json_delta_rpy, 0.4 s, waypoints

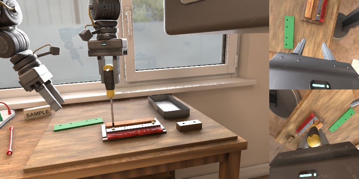R 502 70 945, 0 0 -100, 79 61 0, 33. L 560 221 885, -18 -45 -88, -93 36 0, 56. Camera -40 326 1048, 82 -52 -23, -54 -84 -5

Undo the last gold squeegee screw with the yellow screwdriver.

{"right": {"position": {"x": -3.0, "y": -0.6, "z": -0.1}, "rotation": {"roll": 0.0, "pitch": 0.0, "yaw": -38.6}, "grip": 0.01}, "left": {"position": {"x": -0.2, "y": -0.1, "z": -0.4}}}
